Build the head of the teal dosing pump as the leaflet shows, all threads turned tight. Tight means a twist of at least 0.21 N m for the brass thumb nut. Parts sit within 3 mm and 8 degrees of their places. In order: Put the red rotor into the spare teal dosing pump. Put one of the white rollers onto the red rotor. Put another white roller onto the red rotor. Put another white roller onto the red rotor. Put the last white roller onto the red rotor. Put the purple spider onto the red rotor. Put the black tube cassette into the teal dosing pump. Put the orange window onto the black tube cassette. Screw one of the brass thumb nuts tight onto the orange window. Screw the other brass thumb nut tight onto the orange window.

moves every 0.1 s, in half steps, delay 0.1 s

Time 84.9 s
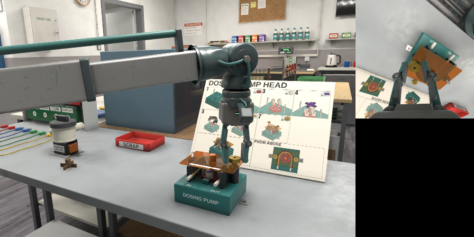C513 R532561408500600500401500483034e508507401

R500500500500334500500
R500500500500334500500
R500500500500334500500
R500500500500334500500
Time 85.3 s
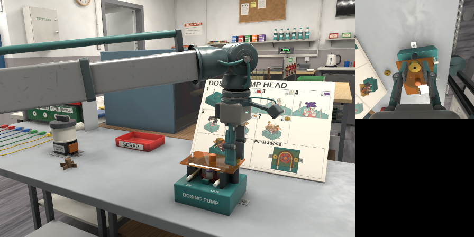C513 R532561408500600500451500413034e508507401

R500500500500334500500
R500500500500332500500
R500500500500332500500
R500500500500332500500
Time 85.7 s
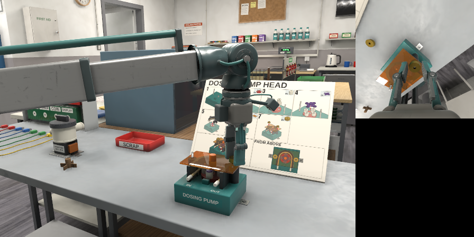C513 R532561408500600500548500412034e508507401

R500500500500334500500
R500500500500334500500
R500500500500334500500
R500500500500334500500
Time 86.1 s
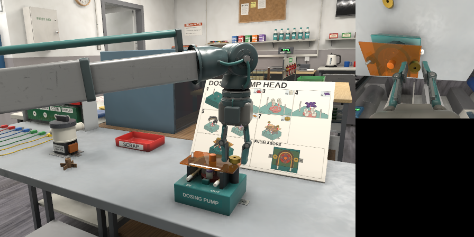C513 R532561408500600500598500482034e508507401

R500500500500342500487
R500500500500384500500
R500500500500432500500
R500500500500470500500
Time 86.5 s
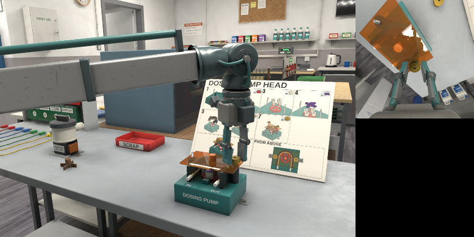C513 R532561408500600500586500551027e508507401

hold
hold
R500500500500508500500
R500500500500550500495
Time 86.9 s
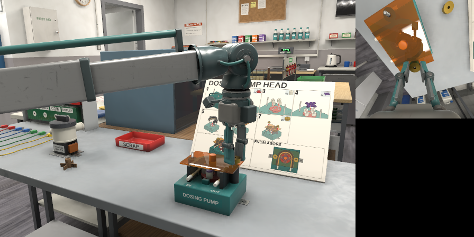C513 R532561408500600500578500562025e508507401

R500500500500598500500
R500500500500636500500
R500502500500656500500
R500502500500662500500
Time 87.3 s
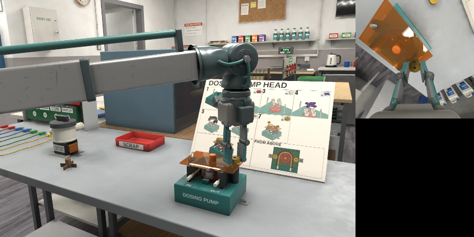C513 R532561408500600500598500517025e508507401

R500502500500666500500
R500502500500666500500
R500502500500666500500
R500502500500666500500
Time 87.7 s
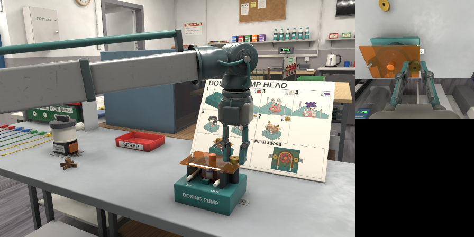C513 R532561408500600500576500435025e508507401

R500502500500666500500
R500502500500666500500
R500502500500668500500
R500502500500668500500
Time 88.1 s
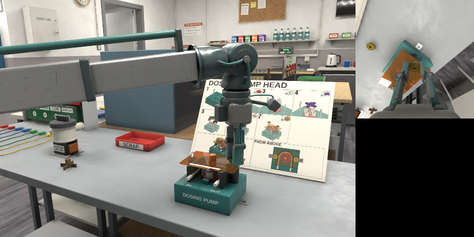C513 R532561408500600500497500400025e508507401

R500502500500668500500
R500502500500666500500
R500502500500666500500
R500502500500666500500
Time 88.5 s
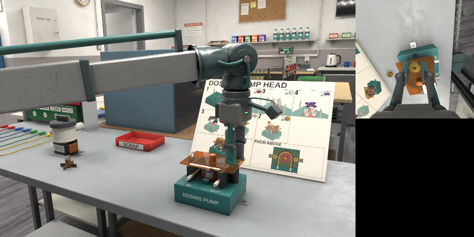C513 R532561408500600500420500440025e508507401

R500502500500666500500
R500502500500666500500
R500502500500666500500
R500502500500668500500
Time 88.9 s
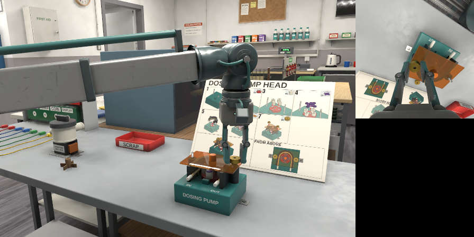C513 R532562408500600500401500513025e508507401

R500502500500660500510
R500502500500618500508
hold
R500500500500530500500
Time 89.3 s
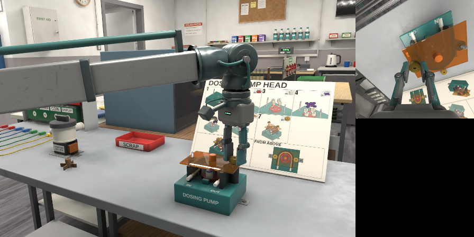C513 R532562408500600500448500585035e508507401

hold
hold
hold
hold
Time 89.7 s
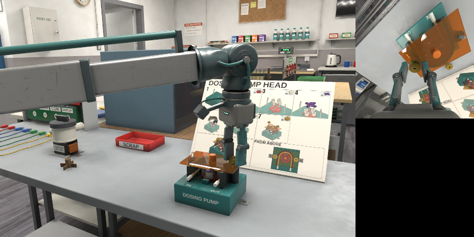C513 R532562408500600500455500589034e508507401

R500498500500450500500
R500498500500400500500
R500498500500358500500
R500500500500342500500
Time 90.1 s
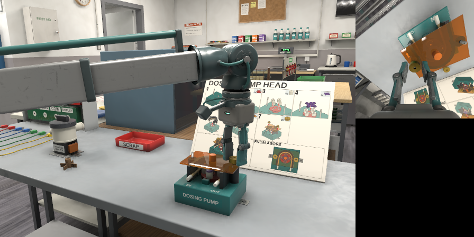C513 R532562408500600500439500579034e508507401

R500500500500336500500
R500500500500334500500
R500500500500334500500
R500500500500334500500
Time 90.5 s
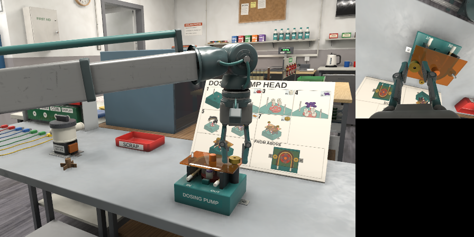C513 R532562408500600500400500505034e508507401

R500500500500334500500
R500500500500334502500
R500500500500334502500
R500500500500334500500
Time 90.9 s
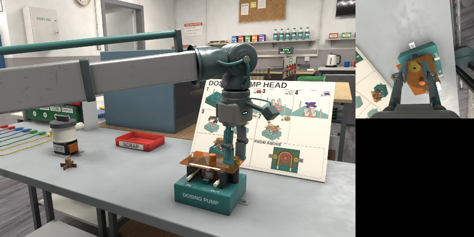C513 R532562408500600500442500419034e508507401

R500500500500334500500
R500500500500334500500
R500500500500334500500
R500500500500332500500
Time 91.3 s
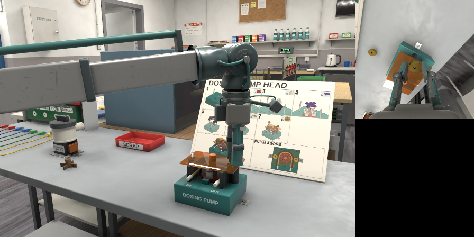C513 R532562408500600500516500401034e508507401

R500500500500332500500
R500500500500334500500
R500500500500334500500
R500500500500334500500
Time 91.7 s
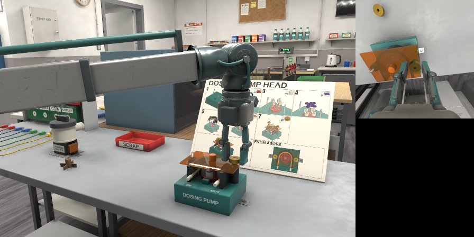C513 R532562408500600500592500461034e508507401

R500500500500334500500
R500500500500342500488
R500500500500382500500
hold
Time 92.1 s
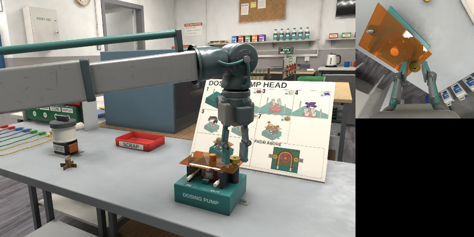C513 R532562408500600500589500545032e508507401

R500500500500470500500
hold
hold
R500500500500508500500
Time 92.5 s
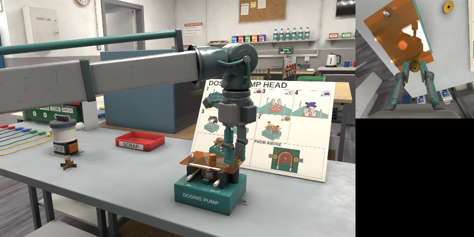C513 R532562408500600500578500562025e508507401

R500500500500550500494
R500500500500598500500
R500500500500636500500
R500500500500656500500
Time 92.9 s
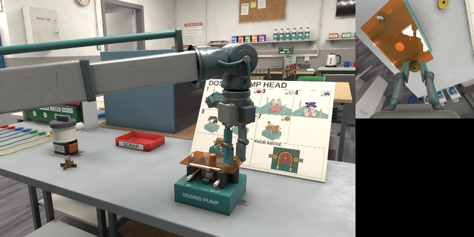C513 R532562408500600500593500537025e508507401

R500500500500662500500
R500500500500666500500
R500500500500666500500
R500500500500666500500
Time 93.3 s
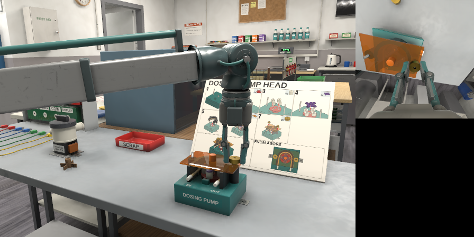C513 R532562408500600500588500453025e508507401

R500500500500666500500
R500500500500666500500
R500500500500666500500
R500500500500668500500
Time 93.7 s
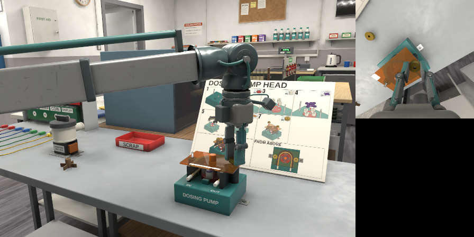C513 R532562408500600500519500402025e508507401

R500500500500668500500
R500502500500668500500
R500502500500666500500
R500502500500666500500
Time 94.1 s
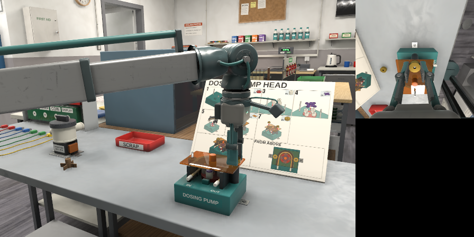C513 R532562408500600500435500424025e508507401

R500502500500666500500
R500502500500666500500
R500502500500666500500
R500502500500666500500
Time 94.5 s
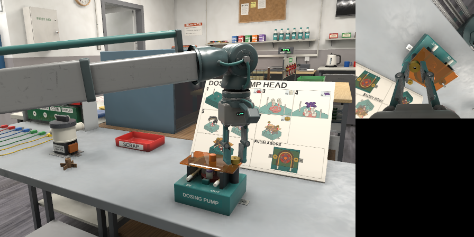C513 R532562408500600500400500502025e508507401

R500502500500668500500
R500502500500660500500
R500502500500618500500
hold
